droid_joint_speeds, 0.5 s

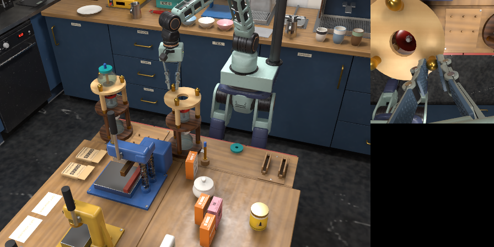R joints 8 20 -21 89 8 72 -46, 482 -199 314, 2 0 -100, 28 -96 0, 20. Torso joints 422. Base. Camera 1775 402 1172, -74 -31 -60, -37 93 -3

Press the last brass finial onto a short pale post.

[0.00, 0.02, 0.00, 0.04, 0.01, -0.05, -0.01, 1.00, -0.001, 0.000, 0.000, 0.000]
